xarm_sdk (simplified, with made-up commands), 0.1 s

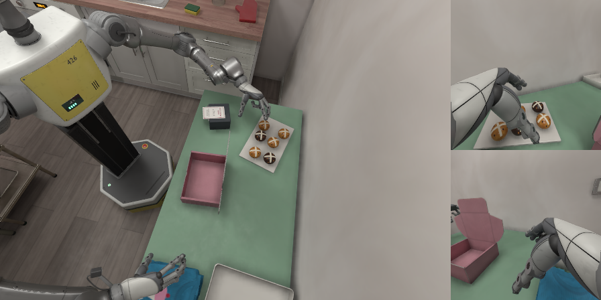R 697 -280 178, -6 70 -71, 87 39 31, 104, tips 9 -10 133, 25 112 135, 6 113 135, -11 113 131. L 673 379 198, 37 -52 -77, -93 -26 -27, 104, tips 9 10 133, 26 -112 135, 7 -113 135, -11 -43 72. Base. Camera 829 -201 976, -19 41 -89, 85 52 6
right.set_servo_cartesian([696.7, -280.1, 178.5, 156.5, -39.5, 129.5])
right.set_gripper_position(850)
right.move_thumb(8.8, -10.0, 133.1)
right.move_index(24.9, 112.3, 134.9)
right.move_middle(6.5, 112.7, 135.3)
right.move_ring(-11.4, 113.1, 131.3)
left.set_servo_cartesian([672.8, 378.9, 198.2, -160.5, -35.1, -85.7])
left.set_gripper_position(850)
left.move_thumb(8.7, 10.1, 133.0)
left.move_index(25.9, -112.4, 134.9)
left.move_middle(6.5, -112.5, 135.3)
left.move_ring(-11.0, -43.4, 71.6)
base.move(0.0, 0.0, 0.0)

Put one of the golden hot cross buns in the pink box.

right.set_servo_cartesian([696.5, -280.1, 178.5, 156.4, -39.5, 129.6])
right.move_thumb(8.8, -9.9, 133.1)
right.move_index(24.9, 112.2, 134.9)
right.move_middle(6.5, 112.7, 135.4)
right.move_ring(-11.4, 113.0, 131.4)
left.set_servo_cartesian([700.9, 351.9, 175.0, -164.2, -21.2, -92.5])
left.move_thumb(8.8, 9.9, 133.1)
left.move_index(25.9, -112.5, 134.8)
left.move_ring(-10.9, -43.6, 72.2)
base.move(-0.1, -0.3, 0.0)
